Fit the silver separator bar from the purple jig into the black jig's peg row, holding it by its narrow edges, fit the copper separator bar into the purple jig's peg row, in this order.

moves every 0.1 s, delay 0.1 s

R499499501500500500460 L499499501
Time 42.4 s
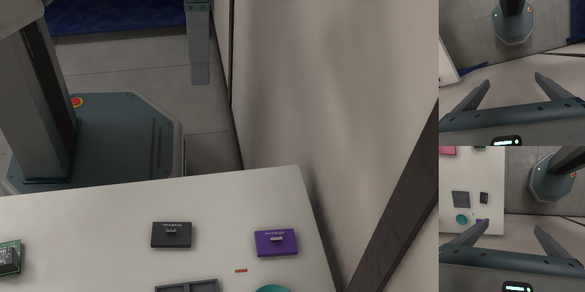C551 R493615385500600500498500600128e432565330 L512597477500600500498500600128e497484548

R500499498500500500460
R503500494500500500460
R509505485499500500460
R516511475499499500463
R522519467e496514501
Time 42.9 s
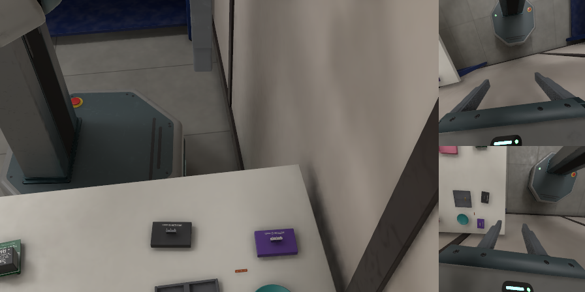C551 R497617380500600500497500600050e431568330 L512597477500600500498500600128e497484548

R525526462e494508500
R527533459498499499500e496502500
R527538458e498499500
R528542457e501497500
R528546457498499499500e504498500
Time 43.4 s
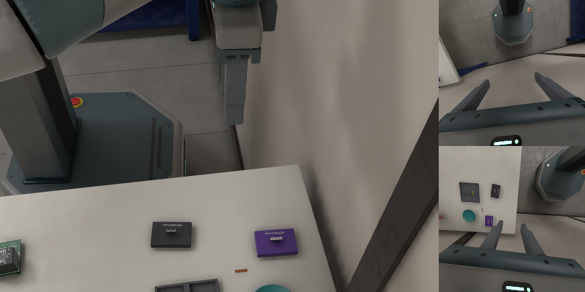C551 R506629365499600499496501600050e430570330 L512597477500600500498500600128e497484548

R528549456498498499500e509514503
R528553457e509534506
R528556458e512548510
R527558460498499499500e515552513
R523551465e514541512
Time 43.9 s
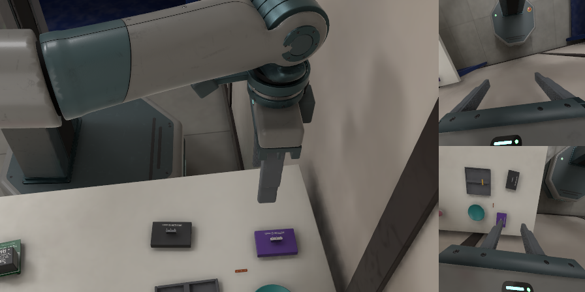C551 R517651347499600499494501600050e434581332 L512597477500600500498500600128e497484548

R518539475498499499500e514518507
R511526484e511500502
R505516492e507495500
R501509496e504497500
R500504499499500499500
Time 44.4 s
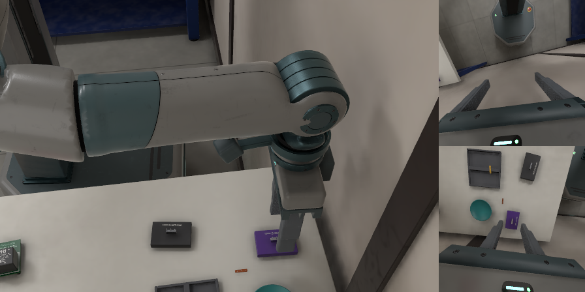C551 R522663340499600497494503600050e438585334 L512597478500600500498500600128e497484549

hold
hold
R499499501
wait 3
R498497502
hold
hold
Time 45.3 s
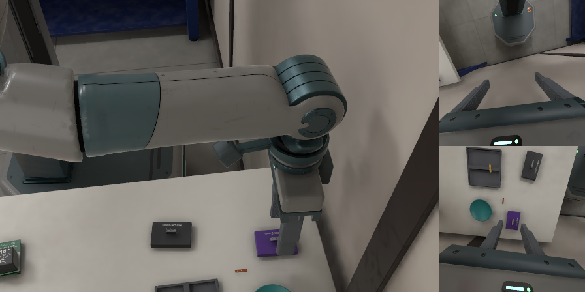C551 R522663340500600497494503600050e438584334 L512597477500600500498500600128e497484548

R498498501
hold
hold
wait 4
R497501501500500500479
R496505501500499500468
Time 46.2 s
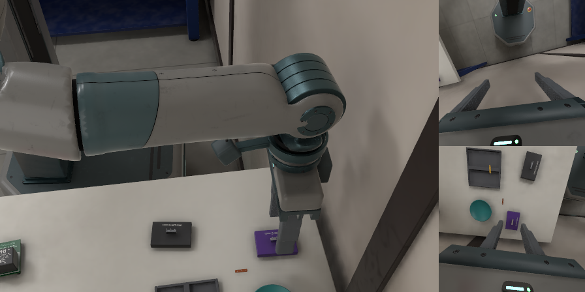C551 R522663340500600497494503600043e438584334 L512597477500600500498500600128e497484548

R495509501
R495512500
R497511500
R498509501
R499506501
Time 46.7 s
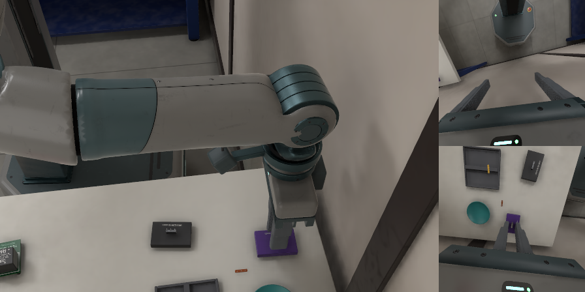C551 R521668340500600497493503600018e437585334 L512597477500600500498500600128e497484548

R499505501
hold
hold
hold
hold
R499498501500500499496
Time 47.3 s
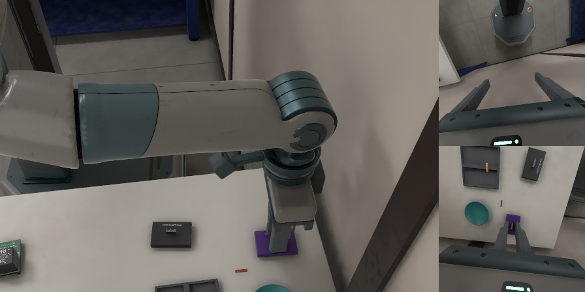C551 R521669340500600497493503600018e437586334 L512597477500600500498500600128e497484548

hold
R499498501500500500496
hold
R498499501500500500497
hold
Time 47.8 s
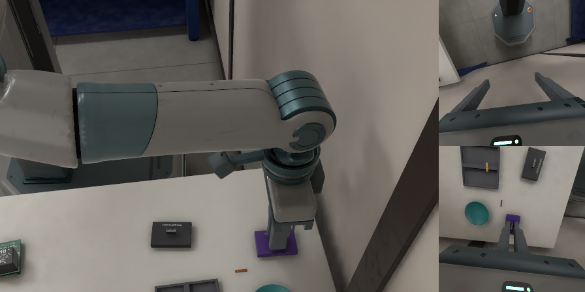C551 R521669340500600497493503600005e437586334 L512597477500600500498500600128e497484548

R499499501499500500497
hold
R499499501
hold
hold
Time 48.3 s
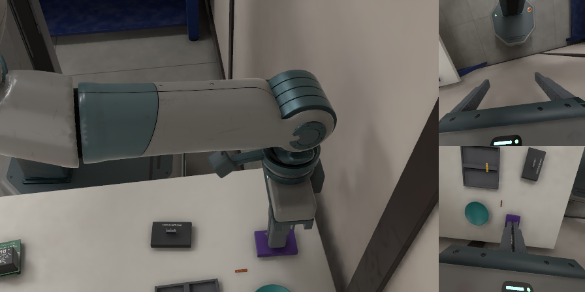C551 R521669340500600496493504600004e437586334 L512597477500600500498500600128e497484548

R499497501500500499506
R499495501
R499493501
R499492501
R499490501
R498488500
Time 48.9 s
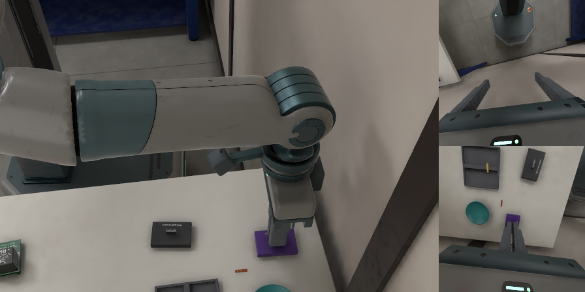C551 R521667340501600496493504600004e437584333 L512597477500600500498500600128e497484548

R492483500500501500500
R483480501
R468483503501502500500e486440488
R455488505501503500500e487413488
R443494506502504501500e493395495
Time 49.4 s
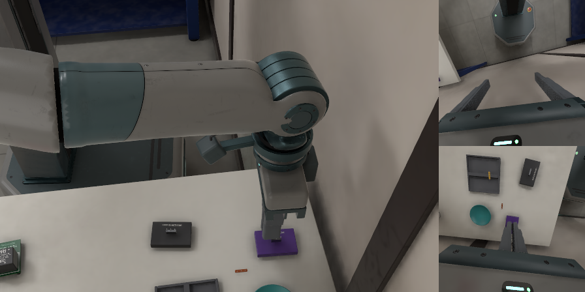C551 R515662340501600496494504600004e432567330 L512597477500600500498500600128e497484548

R434497507502505501500
R429498507502505501500
R429499506502505500500
R439503505502504500500
R453510504501503500500
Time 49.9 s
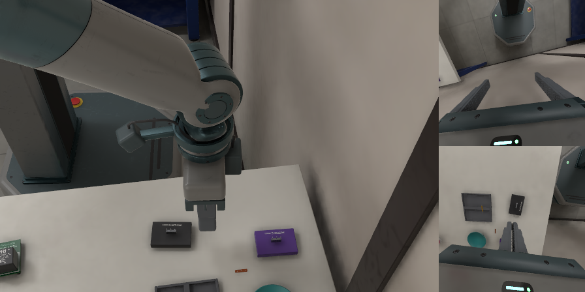C551 R490661343501600497500503600004e431530333 L512597478500600500498500600128e497484548

R471513503501502501500
R484512502
hold
hold
hold
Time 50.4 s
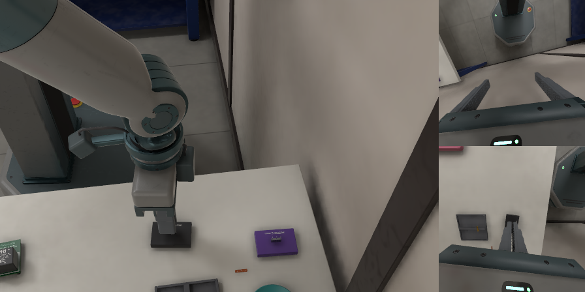C551 R480666344500600499502501600004e431529333 L512597477500600500498500600128e497484548

hold
R499499501
hold
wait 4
R501500500
R503502500499499500500
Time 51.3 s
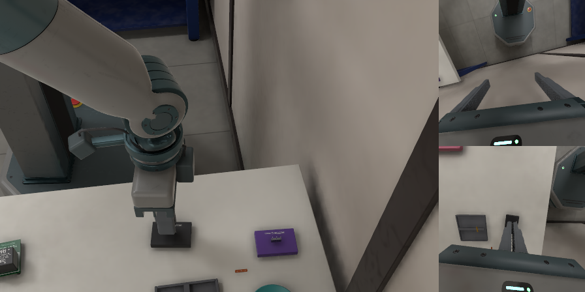C551 R480666344500600498502502600004e431530333 L512597477500600500498500600128e497484548

R503503500
R502503500
R500502500
R499502500500500499500
hold
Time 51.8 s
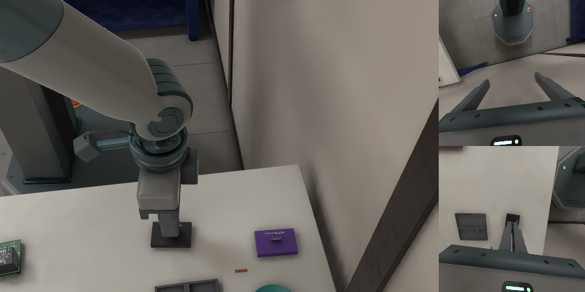C551 R481667344500600498501502600004e431532332 L512597477500600500498500600128e497484548

R499501501
hold
hold
hold
hold
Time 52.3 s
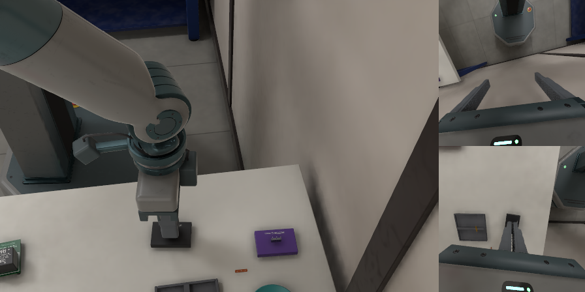C551 R481668344500600498501502600004e431532332 L512597477500600500498500600128e497484548

R499500501
R499502501
R499503501
R499503501
hold
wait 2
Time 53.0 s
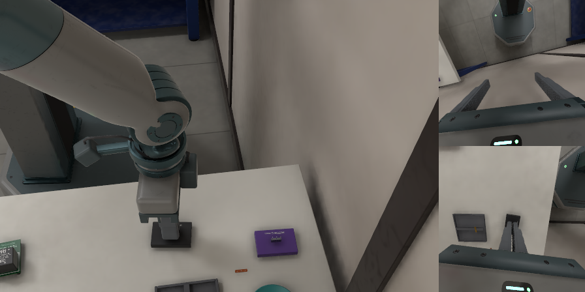C551 R481669344500600498501502600004e431533332 L512597477500600500498500600128e497484548

R499500501500500500510
hold
hold
hold
hold
hold
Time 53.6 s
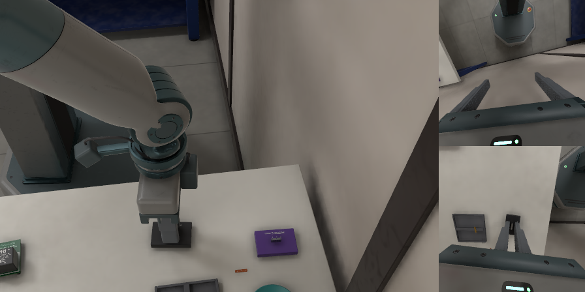C551 R481669344500600498501502600014e431534332 L512597477500600500498500600128e497484548

R499495501
R499492501
R499488501
R500485500500500500506
R505483497
R514482493
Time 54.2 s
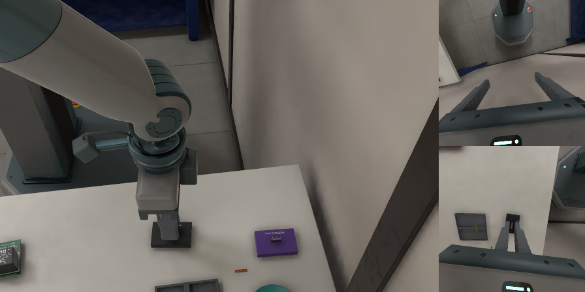C551 R482666344500600498501502600020e431530333 L512597477500600500498500600128e497484548

R529487485501502500500
R544492478501503500500
R555498473501504500500
R557502471501504500500
R547509476
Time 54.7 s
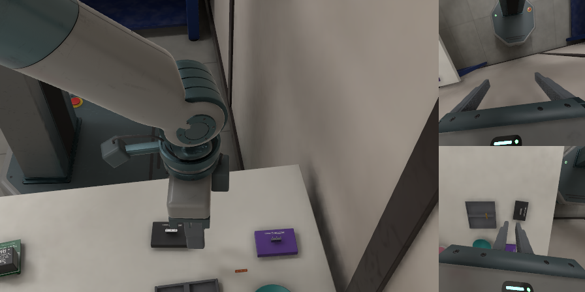C551 R496662336500600499504501600020e432542331 L512597477500600500498500600128e497484548

R533514482500503499500
R518514490
R508511495499501499500
R502506499
hold
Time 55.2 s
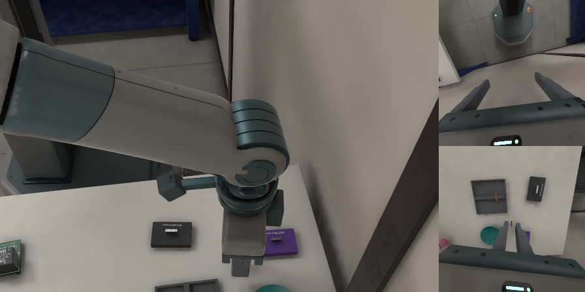C551 R507667329500600500507500600020e432560330 L512597477500600500498500600128e497484549

hold
hold
hold
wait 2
R498501500500498500496
R498504500500497500500
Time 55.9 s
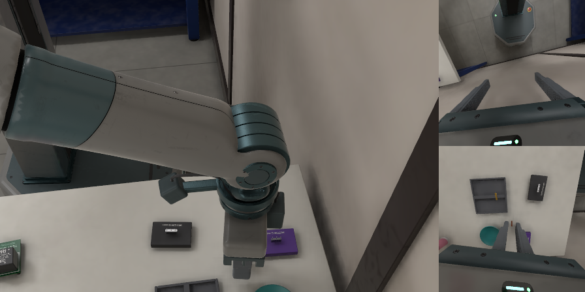C551 R507668329500600500507500600016e432560330 L512597477500600500498500600128e497484549

R498506500
R498506501
R499505501
R499505501
R499504501
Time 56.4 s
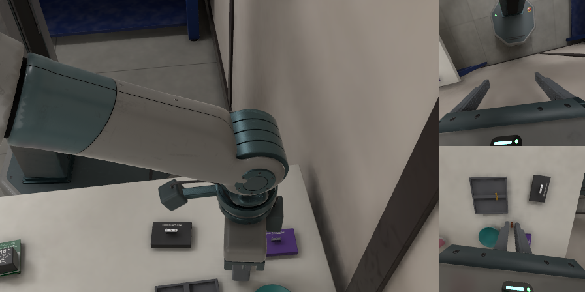C551 R507671329500600500505500600016e432563330 L512597477500600500498500600128e497484548

R499503501
R499502501
R499502501
hold
hold
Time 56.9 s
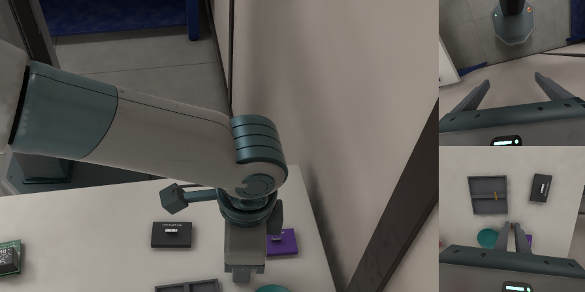C551 R507672329500600500505500600016e432565330 L512597477500600500498500600128e497484548

hold
R498500501500500500491
hold
hold
hold
hold
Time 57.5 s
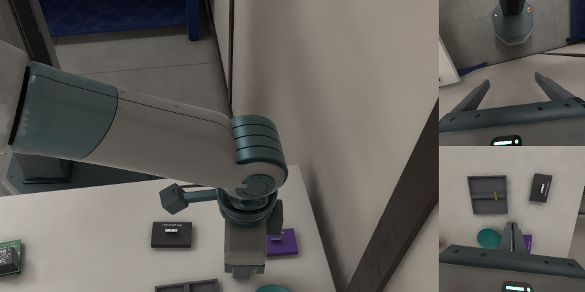C551 R507672329500600500505500600004e432565330 L512597477500600500498500600128e497484548

hold
R499500501500500500497
hold
hold
R499500500500500500509
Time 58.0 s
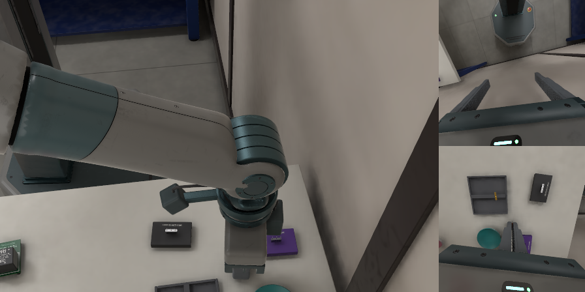C551 R507672329500600500504500600004e432565330 L512597477500600500498500600128e497484548

hold
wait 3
R498499500
hold
hold
R499498500
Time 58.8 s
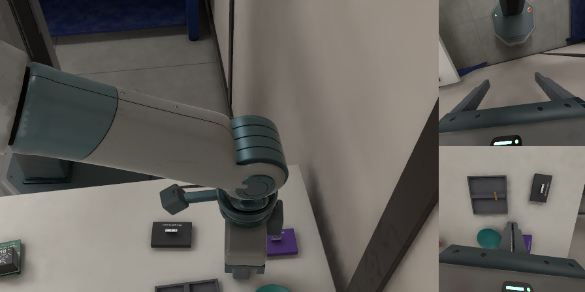C551 R507672329500600500504500600004e432565330 L512597477500600500498500600128e497484548

R499497501
R499496501
R499494501
R499490501
R502484504500499500500
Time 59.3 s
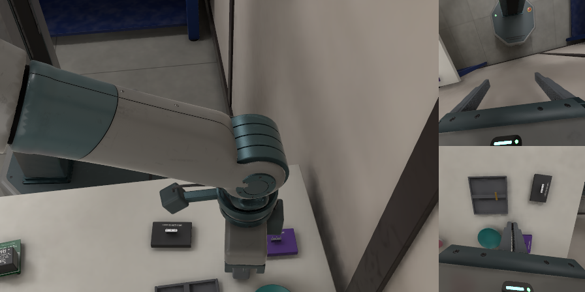C551 R507671329500600500505500600004e432564330 L512597477500600500498500600128e497484548

R506479507499498500500
R514479514499496500500
R521484519498494500500
R527491524498493499500
R528496525498492499500
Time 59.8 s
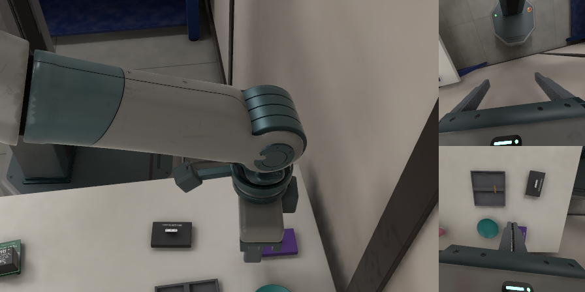C551 R515665335500600498498502600004e433570330 L512597477500600500498500600128e497484549

R524497521498494499500
R517498516498495500500
R509500510
R503503506499499500497
hold
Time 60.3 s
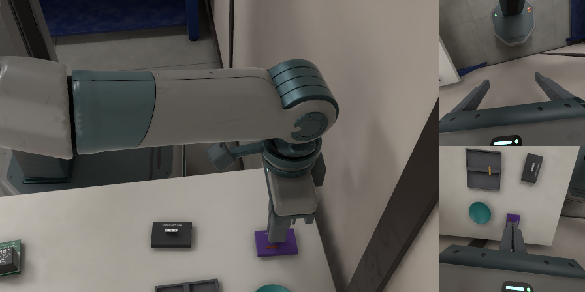C551 R520665340500600496492504600003e437581333 L512597477500600500498500600128e497484548

R499501501
hold
hold
hold
hold
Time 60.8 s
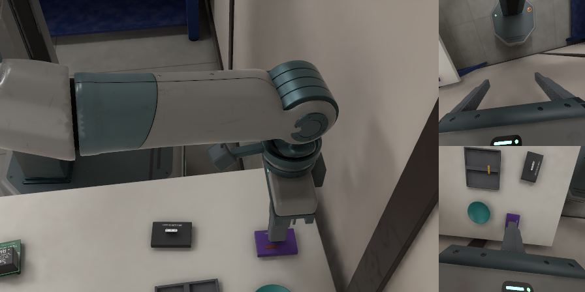C551 R520666340500600496493504600000e437582333 L512597477500600500498500600128e497484548

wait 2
R498498500500500500513
R495498499501501500500
R492498496501502500500
R488498494502503500500
R487498494502503500500
R488499495502502500500
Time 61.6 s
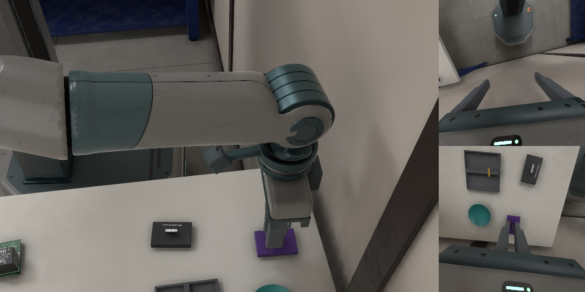C551 R518665339500600498495502600013e435578332 L512597477500600500498500600128e497484548

R491501496502501500500
R494504498
R497506499
R498508501
R498508501
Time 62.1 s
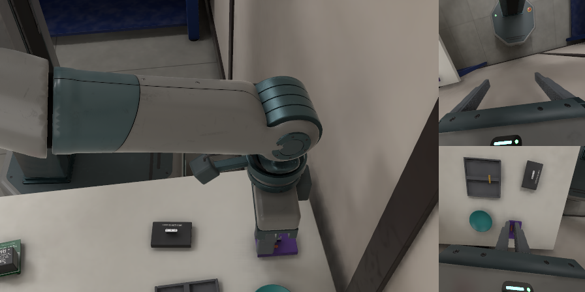C551 R516667337500600500496500600013e434576331 L512597477500600500498500600128e497484548

R498507501
R499505501
R499504501
hold
R499501500
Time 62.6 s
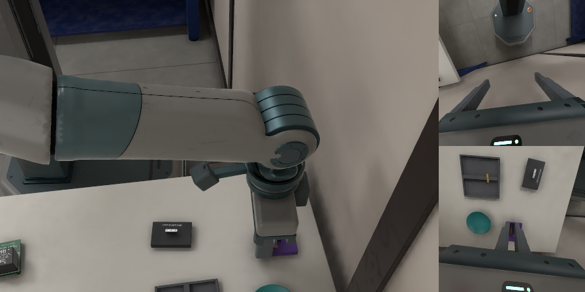C551 R515670337500600500496500600013e434578332 L512597478500600500498500600128e497484548

hold
hold
hold
R499500500500500500494
hold
hold
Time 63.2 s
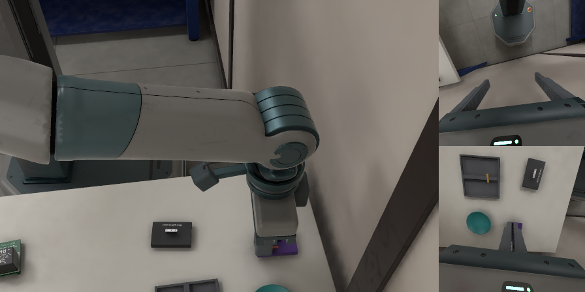C551 R515670337500600500496500600004e434578332 L512597477500600500498500600128e497484548

hold
R499500501500500500497
hold
hold
R499500501500500500509
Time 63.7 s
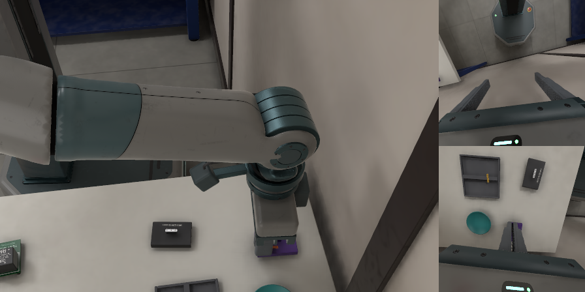C551 R515670337500600500496500600003e434578332 L512597477500600500498500600128e497484548

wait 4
R499499501
hold
R498498501
R496498500
R494498500
R492498500
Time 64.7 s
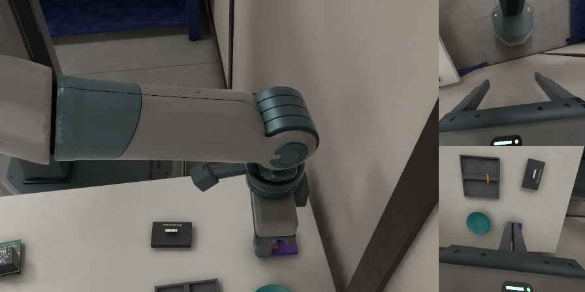C551 R515670337500600500496500600004e434576331 L512597477500600500498500600128e497484548

R491499500
R491499500
R491499500
R491498500
R492498500
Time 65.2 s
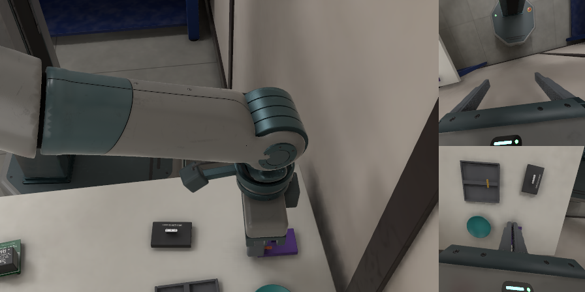C551 R512670337500600500496500600004e432572331 L512597477500600500498500600128e497484548

R493498500
hold
hold
hold
hold
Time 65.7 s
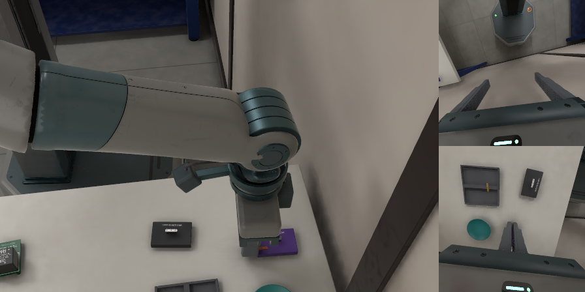C551 R510670337500600500496500600004e432569330 L512597477500600500498500600128e497484548

R498499501
R496499501
R495499501
R495499500
hold
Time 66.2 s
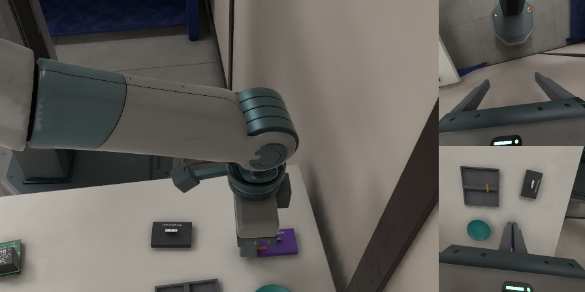C551 R509670337500600500496500600003e432568330 L512597477500600500498500600128e497484548

hold
R498498501500500499497
hold
hold
hold
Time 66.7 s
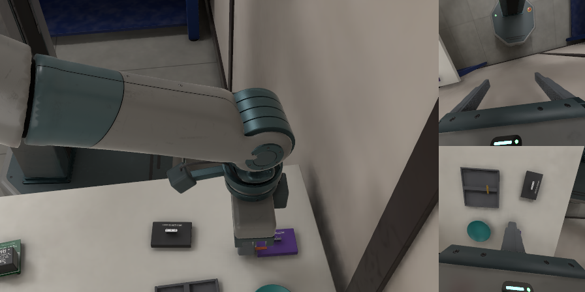C551 R509670337500600500496500600000e432566330 L512597477500600500498500600128e497484548

hold
hold
R499499501500500500512
hold
hold
hold
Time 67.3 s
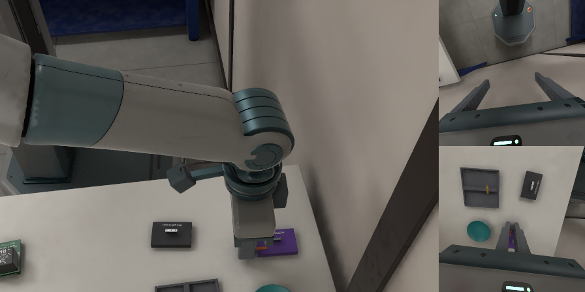C551 R509670337500600500496500600012e432566330 L512597477500600500498500600128e497484548

hold
R500500501498499500500
R501501500497498500500
R501501500497497500500
R502500500497497500500
hold
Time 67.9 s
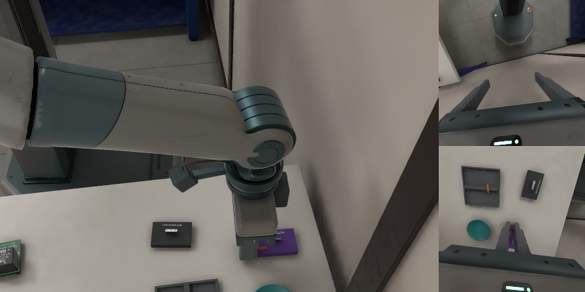C551 R510670337500600498494502600012e432569330 L512597477500600500498500600128e497484548

R500499501
hold
hold
R498499501500500500495
hold
